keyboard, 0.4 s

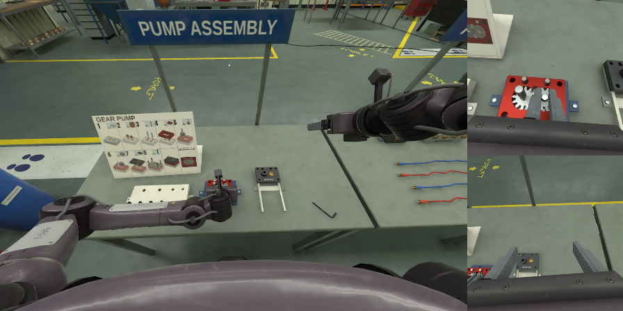R 280 308 358, -8 71 70, 99 0 12, 92. L -44 603 311, -2 72 70, 100 0 3, 11. Base. Camera 675, 0 78 62, 100 0 0

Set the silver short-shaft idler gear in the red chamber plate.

L> f1 z15
